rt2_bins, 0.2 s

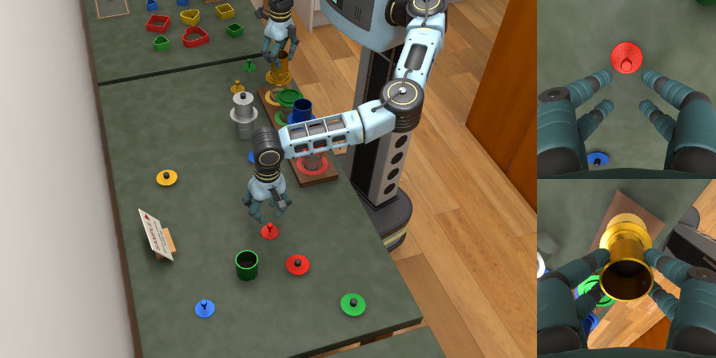R 275 -92 167, 0 0 -100, -96 -28 0, 32, tips 19 -23 130, 19 24 131, -19 26 131, -19 -25 131. L 571 302 69, 0 -1 -100, 98 -18 0, 27, tips 19 22 131, 19 -22 131, -19 -22 131, -19 22 131. Base. Camera 1029 1016 1128, -36 -56 -74, -84 54 0

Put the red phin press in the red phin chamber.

0 128 128 122 128 128 128 216 128 128 128 128 128 128 128 128 128 128 128 128 128 128 116 128 128 128 206 128 125 128 128 131 128 128 131 127 128 125 128 128 128 128
